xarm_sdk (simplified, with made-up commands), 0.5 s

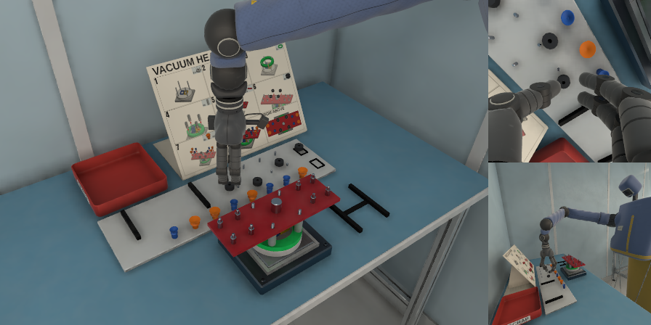R 837 -81 76, -4 1 -100, -84 53 4, 24, tips 0 -24 176, 15 22 178, -15 23 178. Base. Camera 101 261 755, 70 -35 -63, -45 -89 0
arm.set_servo_cartesian([836.7, -80.5, 76.0, 177.7, -0.7, -122.3])
arm.set_gripper_position(135)
arm.move_thumb(0.0, -24.0, 176.4)
arm.move_index(15.2, 22.2, 177.7)
arm.move_middle(-15.2, 22.9, 177.6)
base.move(0.0, 0.0, 0.0)

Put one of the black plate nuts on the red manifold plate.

arm.set_servo_cartesian([851.0, -80.0, 54.7, 178.6, -0.1, -126.3])
arm.set_gripper_position(134)
arm.move_thumb(0.0, -24.7, 176.3)
arm.move_index(15.2, 22.2, 177.8)
arm.move_middle(-15.2, 23.4, 177.6)
